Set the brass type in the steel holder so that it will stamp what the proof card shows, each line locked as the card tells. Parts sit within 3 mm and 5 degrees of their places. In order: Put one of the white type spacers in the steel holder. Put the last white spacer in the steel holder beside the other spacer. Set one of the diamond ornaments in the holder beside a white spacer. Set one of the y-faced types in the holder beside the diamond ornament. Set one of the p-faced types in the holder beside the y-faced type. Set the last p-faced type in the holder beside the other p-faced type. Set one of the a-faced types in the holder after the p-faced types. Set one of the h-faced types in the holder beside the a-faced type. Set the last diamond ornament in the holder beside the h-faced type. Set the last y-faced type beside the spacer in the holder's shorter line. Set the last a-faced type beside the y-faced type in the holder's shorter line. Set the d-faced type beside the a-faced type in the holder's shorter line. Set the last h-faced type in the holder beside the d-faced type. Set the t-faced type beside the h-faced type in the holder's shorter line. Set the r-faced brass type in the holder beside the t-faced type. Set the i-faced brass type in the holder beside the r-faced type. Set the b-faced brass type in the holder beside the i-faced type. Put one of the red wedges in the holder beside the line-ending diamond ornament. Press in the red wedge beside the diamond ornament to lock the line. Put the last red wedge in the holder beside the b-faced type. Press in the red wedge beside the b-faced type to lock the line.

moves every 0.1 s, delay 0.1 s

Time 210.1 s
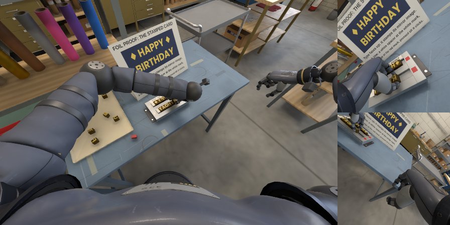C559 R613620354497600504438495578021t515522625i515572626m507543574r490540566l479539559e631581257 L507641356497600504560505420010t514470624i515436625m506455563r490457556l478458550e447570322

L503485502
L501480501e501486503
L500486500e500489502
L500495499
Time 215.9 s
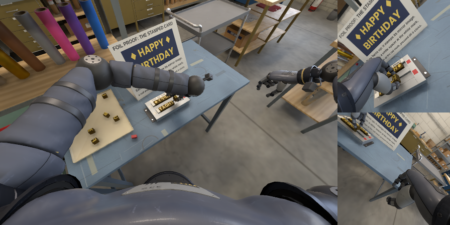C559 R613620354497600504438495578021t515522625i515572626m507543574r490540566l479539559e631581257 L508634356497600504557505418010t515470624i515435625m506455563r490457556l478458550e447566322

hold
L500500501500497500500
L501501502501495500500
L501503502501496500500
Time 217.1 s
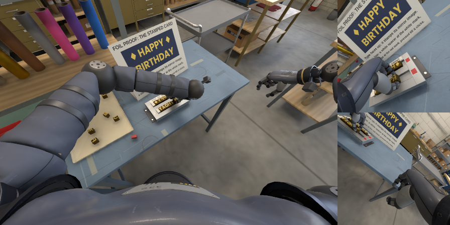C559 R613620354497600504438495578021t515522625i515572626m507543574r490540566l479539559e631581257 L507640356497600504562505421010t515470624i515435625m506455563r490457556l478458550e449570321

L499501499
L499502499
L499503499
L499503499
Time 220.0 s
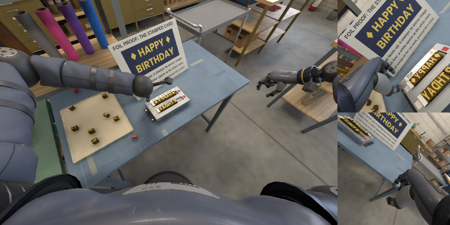C559 R613620354497600504438495578021t515522625i515572626m507543574r490540566l479539559e631581257 L467629353499600505531505405021t515478625i515428626m507457574r490460566l478460559e401555312

L432500496500516500500e438492441
Re500500501 L432500495500516500500e447493436
L432500496499517500500
L434500497500517500500
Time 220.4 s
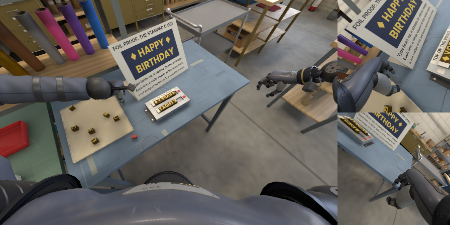C559 R613620354497600504438495578021t515522625i515572626m507543574r490540566l479539559e631581257 L435630351500600505503505400021t515478625i515428626m507457574r490460566l478460559e371551280

L436500496500516500500
L440500496500515500500
L447500497500514500500
L452500498500513500500
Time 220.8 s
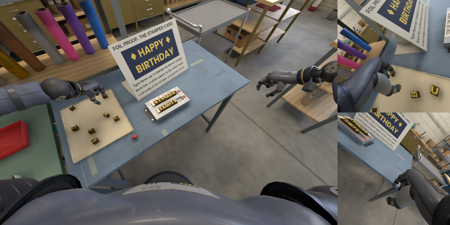C559 R613620354497600504438495578021t515522625i515572626m507543574r490540566l479539559e631581257 L408630349501600505480505402021t515478625i515428626m507457574r490460566l478460559e363552259

L454500498500512500500
L454500498500512500500
L454500497500512500500
L452503497500513500500
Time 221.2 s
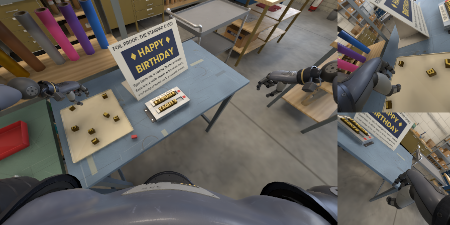C559 R613620354497600504438495578021t515522625i515572626m507543574r490540566l479539559e631581257 L388630348502600504464505407021t515478625i515428626m507457574r490460566l478460559e361553252

L450507497500514500500
L459512498500512500500
L475516500500507500500
L489516500501503500500
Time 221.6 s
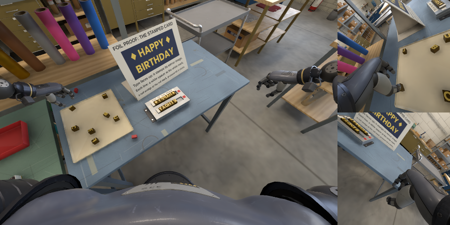C559 R613620354497600504438495578021t515522625i515572626m507543574r490540566l479539559e631581257 L369634347503600504448505415021t515478625i515428626m507457574r490460566l478460559e362554256

L497513500
L500508499500500501500
hold
L500501500
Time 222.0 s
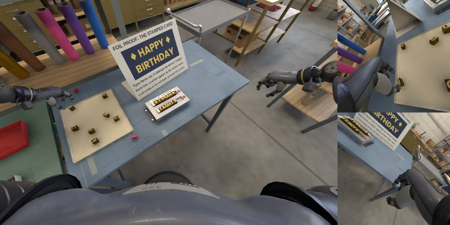C559 R613620354497600504438495578021t515522625i515572626m507543574r490540566l479539559e631581257 L367638347503600504447505415021t515478625i515428626m507457574r490460566l478460559e362554258

hold
hold
hold
L498507501
L497514501
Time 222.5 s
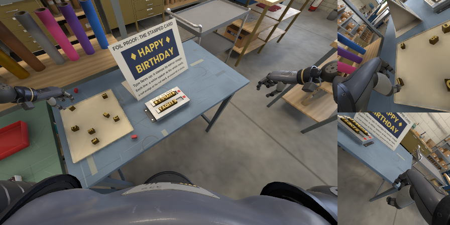C559 R613620354497600504438495578021t515522625i515572626m507543574r490540566l479539559e631581257 L367639347503600504447505415021t515478625i515428626m507457574r490460566l478460559e363555259

L497518501
L499517501
L500511500
hold
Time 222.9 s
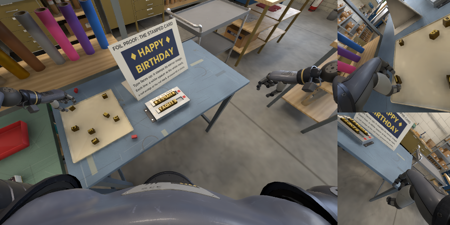C559 R613620354497600504438495578021t515522625i515572626m507543574r490540566l479539559e631581257 L366646347503600504447505415021t515478625i515428626m507457574r490460566l478460559e364557262

hold
hold
Lt499495500i500505500
Lt499494500i500506500
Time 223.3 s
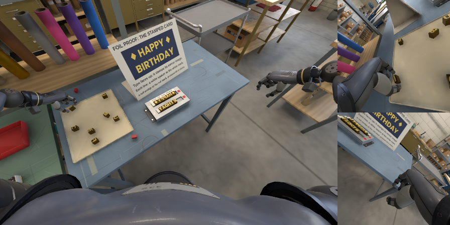C559 R613620354497600504438495578021t515522625i515572626m507543574r490540566l479539559e631581257 L366646348503600504447505415019t515477625i515429626m507457574r490460566l478460559e364557262

Lt500494500i500507500
Lt500494500i500507500
Lt500494500i500507500
Lt501496499i501505499
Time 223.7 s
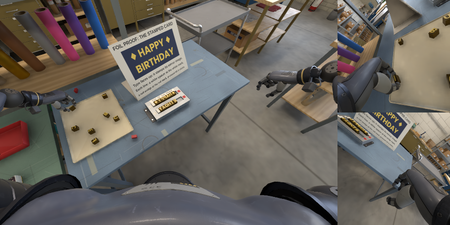C559 R613620354497600504438495578021t515522625i515572626m507543574r490540566l479539559e631581257 L366646348503600504447505415011t515472625i515435626m507457574r490460566l478460559e364557262

Lt501489496i502511496m500500498r500500498l501500498
Lt502482494i503518494m500500497r500500497
L500497500t502480493i503519493m500500497l501500497
L500483500t502480494m500500497r500500497
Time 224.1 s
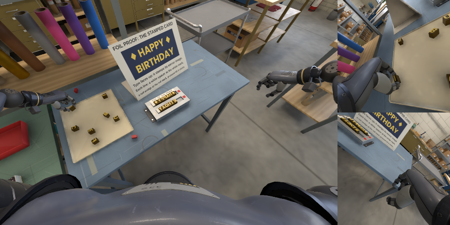C559 R613620354497600504438495578021t515522625i515572626m507543574r490540566l479539559e631581257 L366646347503600504447505415009t515471624i515436626m507457572r490460563l479460557e364556262

L500469500m500500497r500500497l500500498
L503464499m500500497r500500497l500500498
L508467500500499500500m500500497r500500497l500500498
L522478501500495500500
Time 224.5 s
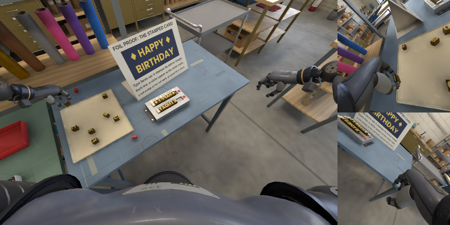C559 R613620354497600504438495578021t515522625i515572626m507543574r490540566l479539559e631581257 L368632348503600504448505415009t515471624i515437625m507457568r490460560l479460555e362554256

L537489503500491500500m500500497r500499497l500499498
L547496504499489500500
L551499504499488500500m500500497l500499498
L552500503500488500500
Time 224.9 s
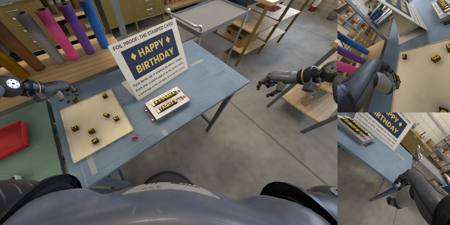C559 R613620354497600504438495578021t515522625i515572626m507543574r490540566l479539559e631581257 L386630349502600504461504408009t515471624i515437625m507456565r490459557l478459552e362553253

L551499503501488500500m500499498r500499499l500499499
L549500503500488499500
Re500500501 L553500504500488499500e506506524
L559500505500486500500r499498499l500500499
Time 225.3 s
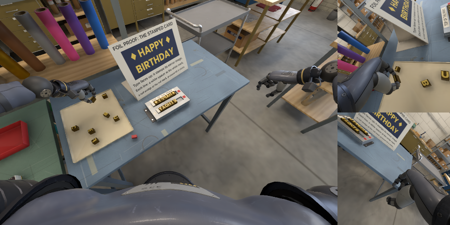C559 R613620354497600504438495578021t515522625i515572626m507543574r490540566l479539559e631581257 L408630351501600504477504403010t515471624i515437625m507455563r490459556l478458551e363554261

L565500505501484500500
L568498507501484500500
L569499506500483500500
L569500505500483500500e540512563
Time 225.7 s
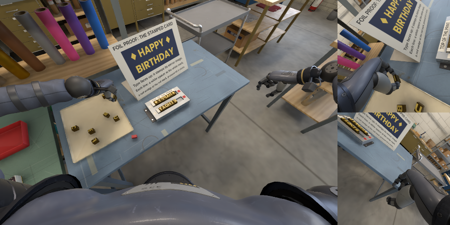C559 R613620354497600504438495578021t515522625i515572626m507543574r490540566l479539559e631581257 L437630353500600505500505400010t515471624i515437625m507455563r490457556l478458551e372559283

L569500505500484500500e550511563
L569499505500484500500e559514559
L569500504500484500500e568516553
L569500504500484500500e573515545
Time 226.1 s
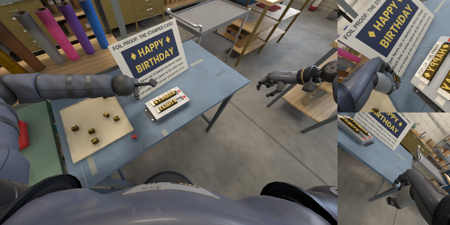C559 R613620354497600504438495578021t515522625i515572626m507543574r490540566l479539559e631581257 L467629355499600505524505403010t515471624i515437625m507455563r490457556l478458551e396565308

L569500505500484500500e578509538
L570499505500484500500e581508529
L567500504501485501500e580508519
L562505503500486500500e575511509
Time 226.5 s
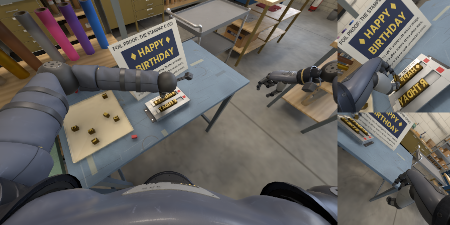C559 R613620354497600504438495578021t515522625i515572626m507543574r490540566l479539559e631581257 L496630358498600504546505412010t515471624i515437625m507455563r490457556l478458551e430569321

L550510503500489500500e560513501
L530515501500493500500e538512497
L513516501e519509497
L504514500e507506498
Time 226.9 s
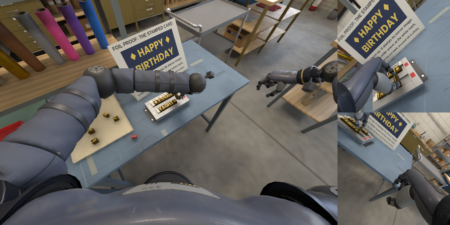C559 R613620354497600504438495578021t515522625i515572626m507543574r490540566l479539559e630581257 L511636359497600504557505418010t515471624i515437625m507455563r490457556l478458551e448574320

L500508500
L499503500
hold
L500500500
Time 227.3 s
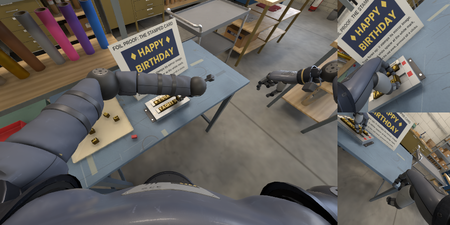C559 R613620354497600504438495578021t515522625i515572626m507543574r490540566l479539559e631581257 L511638359497600504556505417010t515471624i515437625m507455563r490457556l478458551e449575320

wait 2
L500501499500499500500
L499502498500498500500
L498503498
L497503498
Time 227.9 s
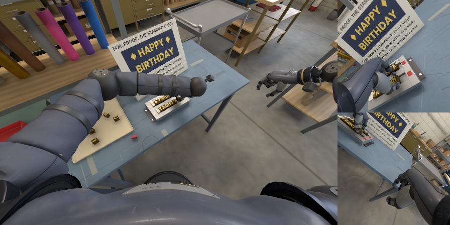C559 R613620354497600504438495578021t515522625i515572626m507543574r490540566l479539559e631581257 L511638358497600504558505418010t515471624i515437625m507455563r490457556l478458551e449575320

L497504498
L498505498
L498503499
L498501499
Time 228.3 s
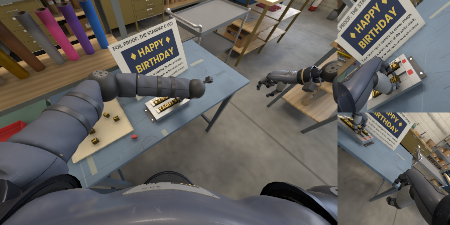C559 R613620354497600504438495578021t515522625i515572626m507543574r490540566l479539559e631581257 L510640358497600504558505418010t515471624i515437625m507455563r490457556l478458551e448577320

L499501499
L500502499
hold
hold
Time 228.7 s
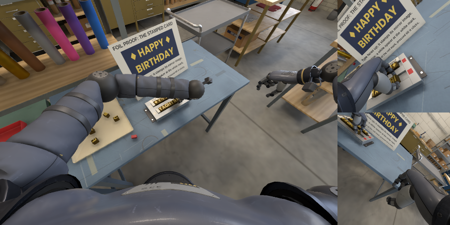C559 R613620354497600504438495578021t515522625i515572626m507543574r490540566l479539559e631581257 L510641357497600504558505418010t515471624i515437625m507455563r490457556l478458551e448577320

L500501500t500490497i501510497
Lt500501500i500501500
Lt500502500i500499500
Lt500503500i500498500
Lt500504500i500497500
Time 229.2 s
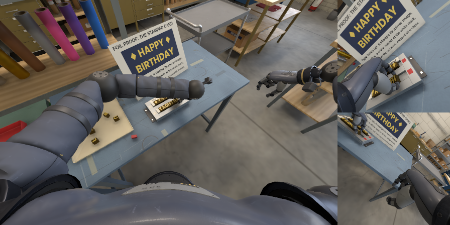C559 R613620354497600504438495578021t515522625i515572626m507543574r490540566l479539559e631581257 L510641358497600504558505418012t515472624i515434626m507455563r490457556l478458551e448577320

Lt500508500i500494499m500501503r500501502l500501501
Lt500508500m500500506r501503503l501502505
Lt500508500i500497500m500501507r500501505l501501504
Lm499500506r500501503l501502504
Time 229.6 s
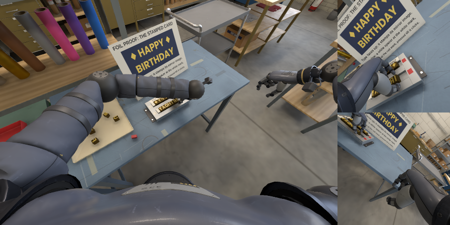C559 R613620354497600504438495578021t515522625i515572626m507543574r490540566l479539559e631581257 L510641358497600504558505418020t515477624i515429625m507456567r490459558l478460553e448577320

Lm499500505r500499505l501501504
L500495500t500503501m500500502r500501505l500501504
L500484499t500502501m500500502r500501505
L498476500t500499501r500500502
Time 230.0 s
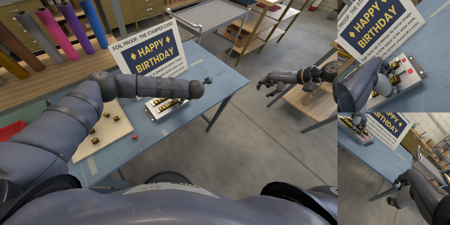C559 R613620354497600504438495578021t515522625i515572626m507543574r490540566l479539559e631581257 L510640357497600504558505418024t515481624i515428626m506457573r490459563l479461558e448577320

L496475500t500497500r500500501
L488481497500498500500t500497500m500500501
L473488494500495500500l501500501e476492502
L456495491500492500500e463495500
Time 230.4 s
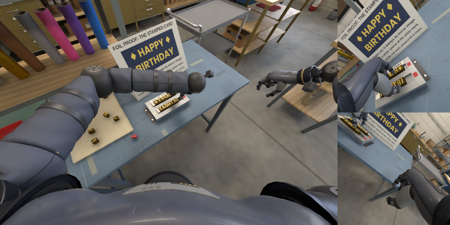C559 R613620354497600504438495578021t515522625i515572626m507543574r490540566l479539559e630581257 L506630356497600504559505420022t515479625i515428626m506457574r490460566l478461559e441572321

L443498489500490500500e453487499
L435500487500489500500e449477497
L433499486500489500500e448480492
L433500485499489501500e447488486
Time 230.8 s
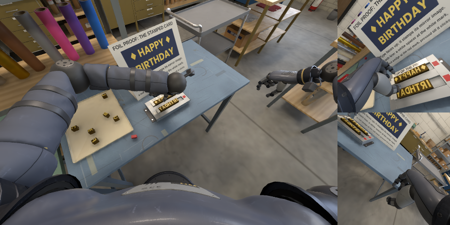C559 R613620354497600504438495578021t515522625i515572626m507543574r490540566l479539559e631581257 L481630351497600505570505429021t515479625i515428626m506457574r490460566l479461560e420565319

L434500486499488501500e447493481
L434500486499488500500e446496475
L433500486499489500500e448497470
L433500486500489501500e451494467
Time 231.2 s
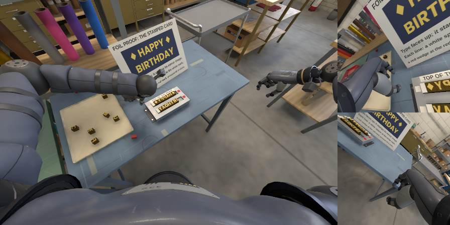C559 R613620354497600504438495578021t515522625i515572626m507543574r490540566l479539559e631581257 L453629345497600503581505442021t515479625i515428626m506457574r490460566l479461560e397563308

L434501486500488501500e454492464
L438503487500489500500e459493462
L444507488500490500500
L457512491500492501500
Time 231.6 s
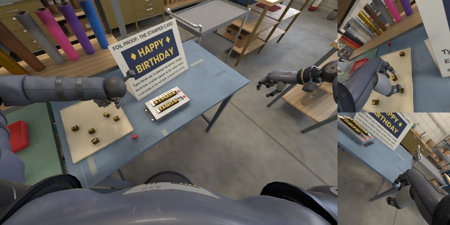C559 R613620354497600504438495578021t515522625i515572626m507543574r490540566l479539559e631581257 L425630339496600503590505456021t515479625i515428626m506457574r490460566l479461560e379560292

L474516494499496501500
L489517498499498500500
L497514500
L500509500
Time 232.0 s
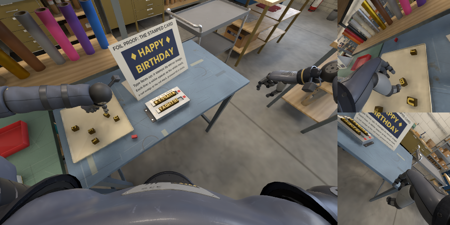C559 R613620354497600504438495578021t515522625i515572626m507543574r490540566l479539559e631581257 L415637337496600502592505462021t515479625i515428626m506457574r490460566l479461560e376562288

hold
hold
hold
hold
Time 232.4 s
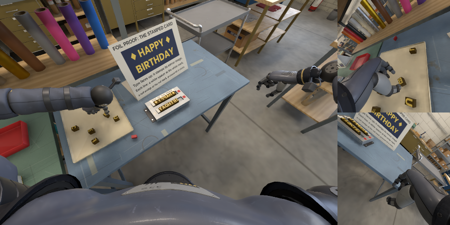C559 R613620354497600504438495578021t515522625i515572626m507543574r490540566l479539559e631581257 L415639337496600502592505462021t515479625i515428626m506457574r490460566l479461560e376563288

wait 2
L502507500500501500500
L503515500
L502519500500501501500
L501517500
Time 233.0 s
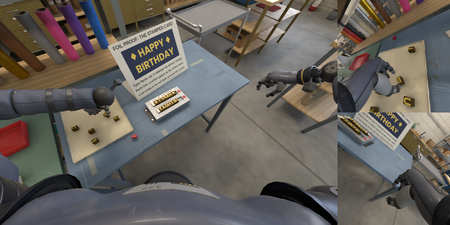C559 R613620354497600504438495578021t515522625i515572626m507543574r490540566l479539559e631581257 L416643337495600502592505461021t515479625i515428626m506457574r490460566l479461560e378565290

L500510500
Le501498502
hold
L500500500
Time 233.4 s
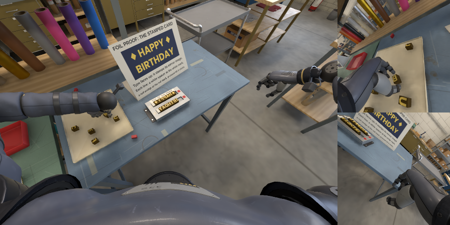C559 R613620354497600504438495578021t515522625i515572626m507543574r490540566l479539559e631581257 L416646337495600502592506460021t515479625i515428626m506457574r490460566l479461560e379566291

Lt500495500i500505500
Lt500494500i500506500
Lt500494500i500506500
Lt500494500i500506500
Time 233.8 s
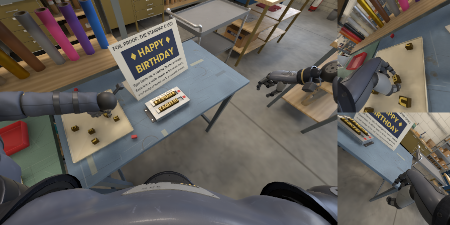C559 R613620354497600504438495578021t515522625i515572626m507543574r490540566l479539559e631581257 L416646337495600502592506460014t515474625i515433626m506457574r490460566l479461560e379566291

Lt500494500i500506500
Lt500499499i500502499
Lt500492497i501508497m500500499r500500499l500499499
Lt501485495i502515495m500500497r500500497l500500497
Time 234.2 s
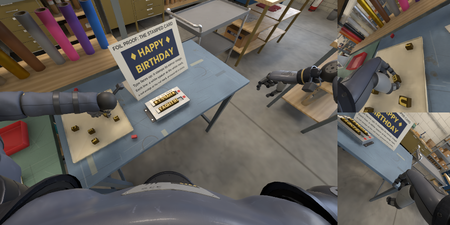C559 R613620354497600504438495578021t515522625i515572626m507543574r490540566l479539559e631581257 L416646337495600502592506460011t515472625i515435626m506457574r490460566l479461560e379566291

L500497500t502480494i503518494l501500497
L501483500m500500497r500500497l501500497
L501469500m500500497r500500497l501499497
L502464500m500500497
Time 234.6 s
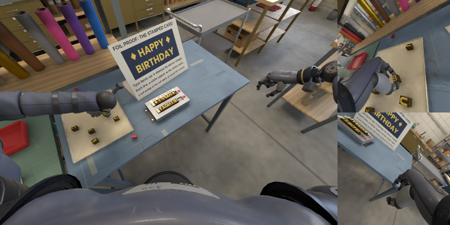C559 R613620354497600504438495578021t515522625i515572626m507543574r490540566l479539559e631581257 L416642337495600502592505460009t515471624i515436625m507457571r490460562l479461556e377563289

L507467501500501500500m500500497r500500497l500500498
L521478506500504500500m500500497l500500498e509492513
L538489510500506500500m500500497r500499497l500500498e521496527
L554496513500508500500e534504537
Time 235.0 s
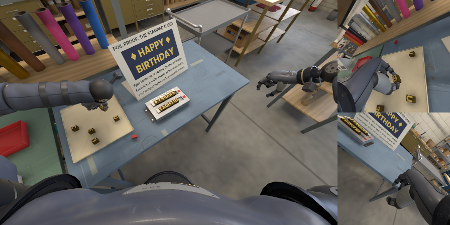C559 R613620354497600504438495578021t515522625i515572626m507543574r490540566l479539559e631581257 L423630339495600502590505457009t515471624i515436625m507456567r490460559l479460553e381560295

L564498516500510500500m500500497r500499498l500499498e542507540
L568500516500511500500e548507539
L567500515500511500500e552506535
L567500515500511500500m500499499r499499499l500499499e553505530
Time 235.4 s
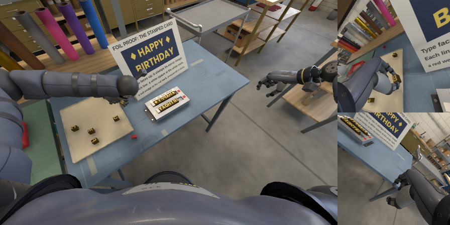C559 R613620354497600504438495578021t515522625i515572626m507543574r490540566l479539559e631581257 L450630345495600503583506444009t515471624i515436625m507456564r491459557l479459551e401563311

L567499516500511499500e554504525
L567499516500512499500e554504520
L567500515501512500500e556503516
L567500515501511500500e558501512
